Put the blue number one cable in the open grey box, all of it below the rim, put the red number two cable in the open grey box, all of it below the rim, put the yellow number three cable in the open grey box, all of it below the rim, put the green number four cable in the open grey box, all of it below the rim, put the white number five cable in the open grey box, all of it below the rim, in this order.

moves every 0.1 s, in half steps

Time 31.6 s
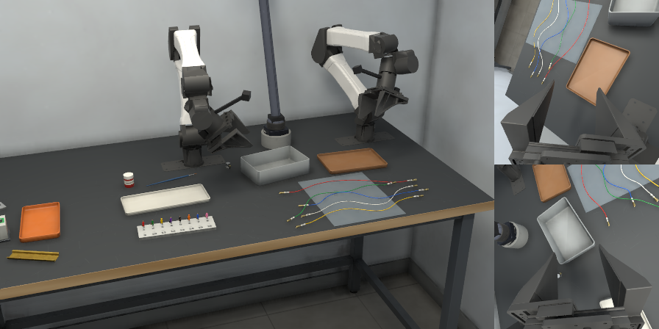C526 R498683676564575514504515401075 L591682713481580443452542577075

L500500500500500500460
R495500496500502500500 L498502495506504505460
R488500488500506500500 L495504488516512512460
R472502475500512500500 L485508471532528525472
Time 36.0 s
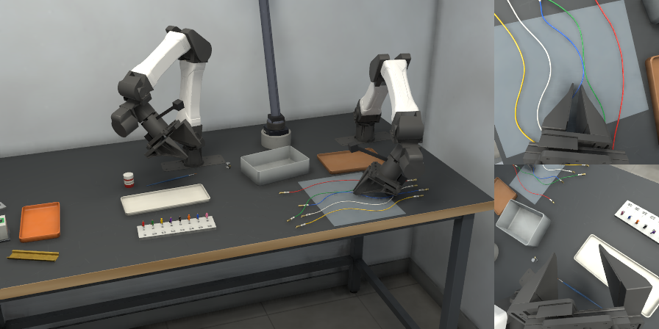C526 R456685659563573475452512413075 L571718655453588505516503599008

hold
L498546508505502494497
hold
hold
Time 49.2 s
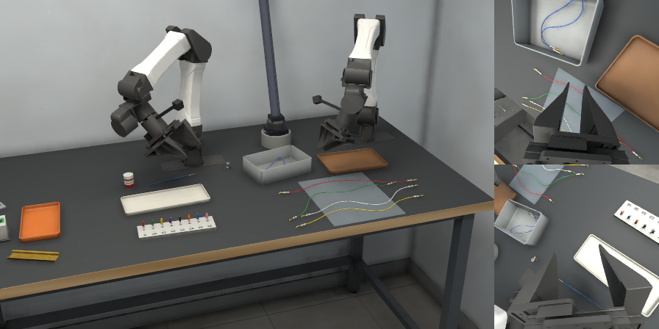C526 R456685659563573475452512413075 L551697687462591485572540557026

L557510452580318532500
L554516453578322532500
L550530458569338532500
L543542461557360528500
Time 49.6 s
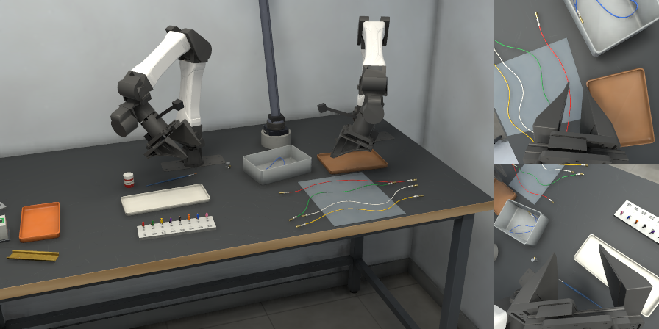C526 R456685659563573475452512413075 L559701682463592487511518598026

L533558469540394522500
L523566476
L512558479510456512500
L505546480
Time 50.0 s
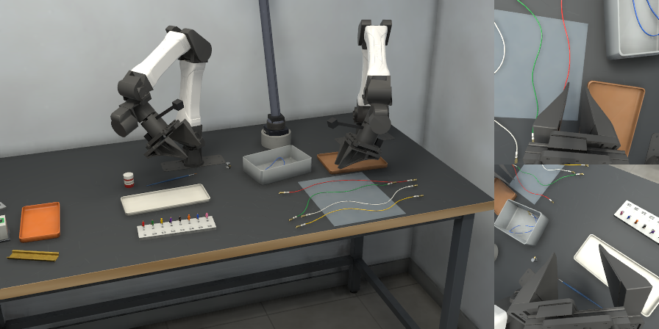C526 R456685659563573475452512413075 L563709681462592487477504597026

L502534483
L500520487499490506500
hold
hold
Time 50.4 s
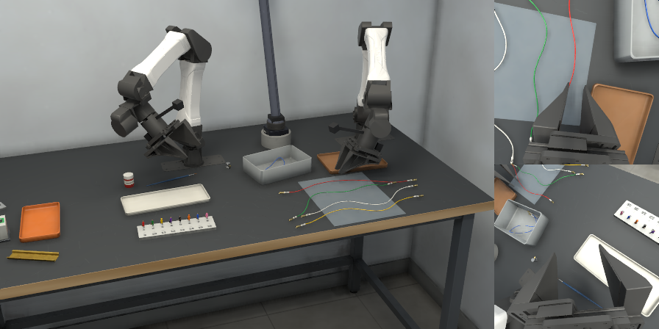C526 R456685659563573475452512413075 L563711679462591484473505596026

L497514488
L494518479503498504500
L492524471
L491528469
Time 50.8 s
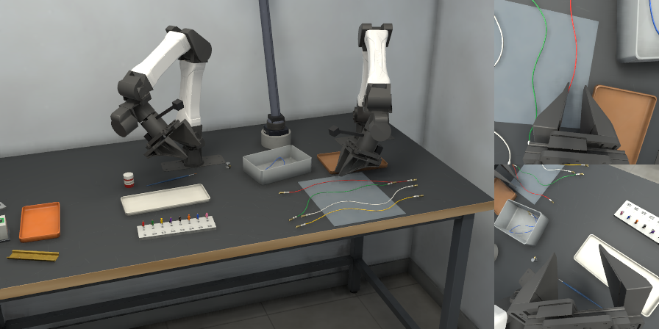C526 R456685659563573475452512413075 L563714678462591486473503596026

L491524469
L491522473
L493522483
L495526493
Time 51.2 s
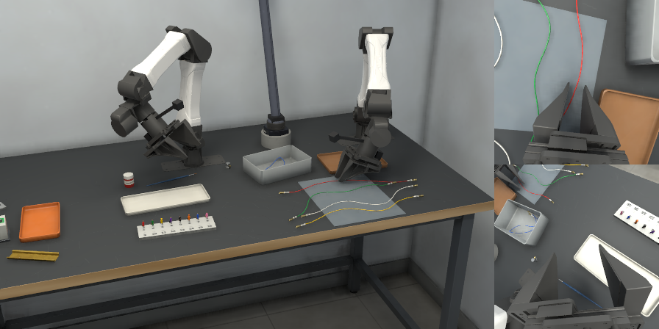C526 R456685659563573475452512413075 L562717676461591485473504596026

L496532500
L497538510
L498538513501500503497
hold
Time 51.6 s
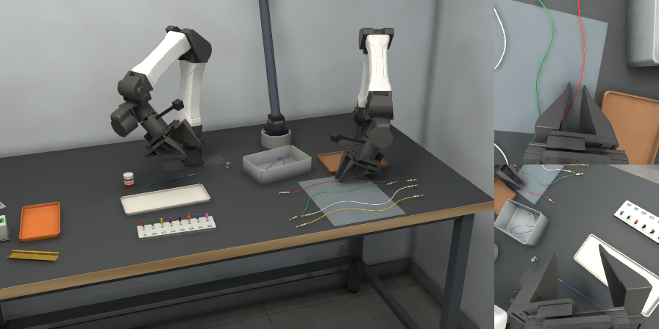C526 R456685659563573475452512413075 L562717675458589484472504596023

L497536510502500496497
hold
L498536508502500492497
hold
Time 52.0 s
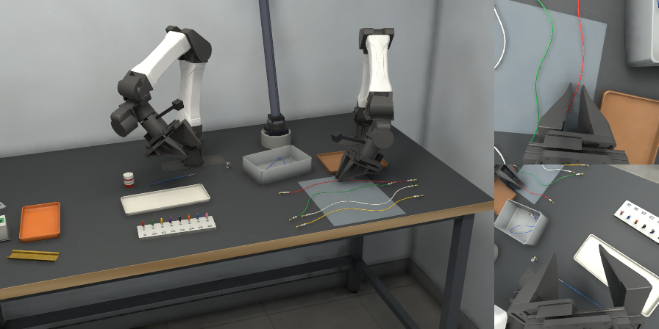C526 R456685659563573475452512413075 L562717676457589484472504596018

L498536508502500492497
hold
L499536506502500492497
hold
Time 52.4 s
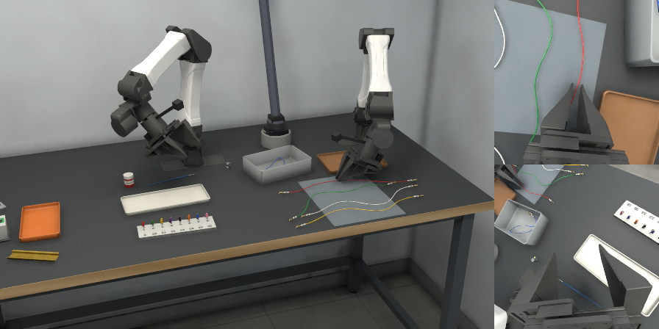C526 R456685659563573475452512413075 L562717676457589484472504596014

L499536506502500492497
hold
L499536506502500492497
hold
